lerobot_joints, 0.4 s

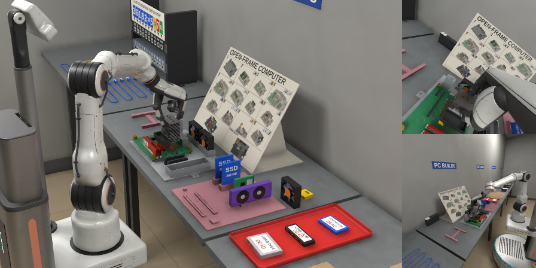R joints -42 -1 108 -51 59 51, 521 307 926, 1 3 -100, 99 -12 1, 20, tips 20 38 176, 21 95 178, 9 64 89, -15 61 79, -31 59 72. Torso joints 326. Base. Camera -586 -1582 1888, 50 76 -42, 83 -55 0
{"j1.pos": -42.2, "j2.pos": -0.8, "j3.pos": 108.2, "j4.pos": -50.8, "j5.pos": 59.1, "j6.pos": 51.0, "grip.pos": 15, "thumb_x.pos": 20.3, "thumb_y.pos": 37.9, "thumb_z.pos": 175.7, "index_x.pos": 21.4, "index_y.pos": 94.7, "index_z.pos": 177.8, "middle_x.pos": 9.3, "middle_y.pos": 63.6, "middle_z.pos": 88.6, "ring_x.pos": -14.6, "ring_y.pos": 60.9, "ring_z.pos": 79.3, "little_x.pos": -31.2, "little_y.pos": 59.3, "little_z.pos": 71.9, "t1.pos": 326.3, "forward.pos": 0.0, "left.pos": 0.0, "turn_left.pos": 0.0}

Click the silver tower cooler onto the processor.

{"j1.pos": -42.3, "j2.pos": -0.4, "j3.pos": 109.1, "j4.pos": -51.1, "j5.pos": 58.5, "j6.pos": 52.0, "grip.pos": 4, "thumb_x.pos": 24.4, "thumb_y.pos": 77.0, "thumb_z.pos": 162.1, "index_x.pos": 27.5, "index_y.pos": 56.0, "index_z.pos": 163.1, "middle_x.pos": 9.3, "middle_y.pos": 63.7, "middle_z.pos": 88.5, "ring_x.pos": -14.9, "ring_y.pos": 61.4, "ring_z.pos": 79.0, "little_x.pos": -30.5, "little_y.pos": 59.2, "little_z.pos": 71.8, "t1.pos": 325.3, "forward.pos": -0.1, "left.pos": 0.1, "turn_left.pos": 0.0}
